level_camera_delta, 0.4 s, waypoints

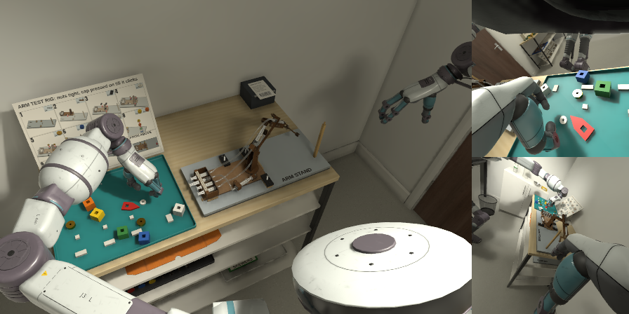R 605 792 903, -1 100 0, -100 -1 -1, 119, tips 21 -14 152, 30 130 154, 6 130 155. L -265 970 704, -1 100 1, -92 -1 38, 18, tips 24 -32 133, 25 -85 135, 9 -54 93. Base. Camera 1015, 3 75 67, 100 -4 0

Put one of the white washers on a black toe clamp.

R501501500t500500500i500500500m500500500 L491506487499495500499t500500500i499500500m500500501 B500500500
